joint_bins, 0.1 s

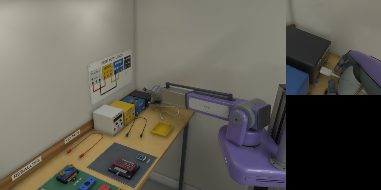R joints 51 79 214 -34 -49 89, 514 -666 24, 34 -16 -93, -44 -90 0, 8, tips 18 29 104, 18 67 105, 6 36 86, -9 32 78, -18 31 69. Torso joints 689. Base. Camera 442 953 845, 8 -91 -41, -100 -9 0

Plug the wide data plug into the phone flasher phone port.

128 128 128 128 128 128 22 128 129 128 128 127 128 128 128 128 128 128 128 128 128 128 128 128 128 128
